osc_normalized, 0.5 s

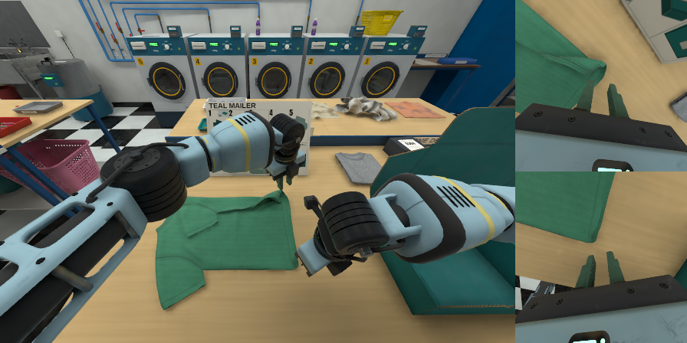R 352 -131 81, 12 3 -99, 49 -87 3, 22. L 594 -92 95, 9 -10 -99, 50 -86 14, 25. Base. Head 0 42. Camera 191 0 512, 74 0 -67, 0 -100 0

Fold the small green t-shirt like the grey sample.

[-0.036, 0.019, 0.005, -0.031, -0.028, 0.536, 0.53, 0.002, 0.050, -0.038, -0.013, 0.062, 0.532, 0.49, 0.000, 0.000, 0.000, 0.000, 0.000]
